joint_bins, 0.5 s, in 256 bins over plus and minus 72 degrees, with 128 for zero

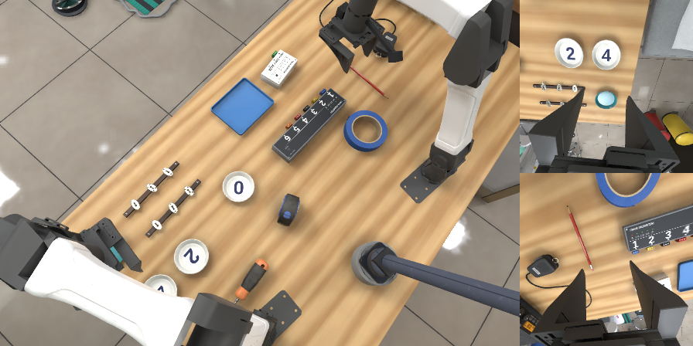R joints 1 27 73 82 90 -1, 397 -295 115, -4 -1 -100, -3 100 0, 75. L joints -26 14 80 88 88 -25, 308 438 163, -1 -4 -100, -2 100 -4, 71. Camera 161 273 849, 21 -24 -95, -64 -77 5

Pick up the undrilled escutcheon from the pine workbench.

128 128 128 128 128 128 255 145 120 141 123 129 129 169
